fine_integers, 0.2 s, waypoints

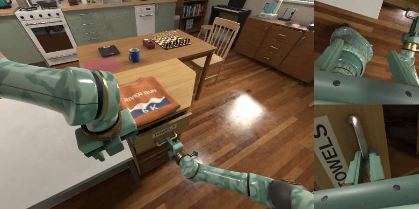R 533 -61 634, 84 42 -36, -31 -17 -93, 12. L 340 107 954, 9 4 -99, 51 -86 1, 79. Base. Head 0 46. Camera 184 0 1285, 70 0 -72, 0 -100 0
53280,-6119,63444,-17127,10487,-7348,1165,34026,10737,95389,-30086,-8230,-1570,7869,0,0,0,2,7998

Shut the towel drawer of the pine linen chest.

54428,-5577,63392,-17035,10574,-7357,606,34015,10796,95428,-30060,-8266,-1599,7869,1,1,0,10,7999
